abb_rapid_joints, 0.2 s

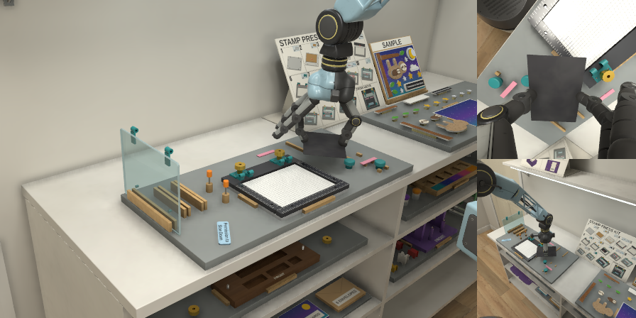R joints -2 38 11 103 -9 39 -42, 717 123 946, 2 2 -100, 50 86 3, 74, tips 0 -49 175, 30 118 163, 0 48 177, -30 113 166. Torso joints 539. Base. Camera -283 802 1439, 83 -37 -43, -39 -92 3
MoveAbsJ [-1.6,37.7,11.3,103.3,-9.2,38.8,-42.1], vmax, fine, tool0;
g_MoveTo 73.7;
Set_thumb [0.0,-49.2,175.4];
Set_index [30.3,117.6,163.2];
Set_middle [0.0,47.8,177.5];
Set_ring [-30.3,113.5,165.5];
Set_torso [539.3];
Set_base [0.0,0.0,0.0];

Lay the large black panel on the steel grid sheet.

MoveAbsJ [2.1,35.3,18.2,109.8,-13.9,36.6,-58.8], vmax, fine, tool0;
g_MoveTo 59.1;
Set_thumb [0.0,-45.5,175.2];
Set_index [30.3,117.8,163.1];
Set_middle [0.0,42.8,177.2];
Set_ring [-30.3,113.8,165.2];
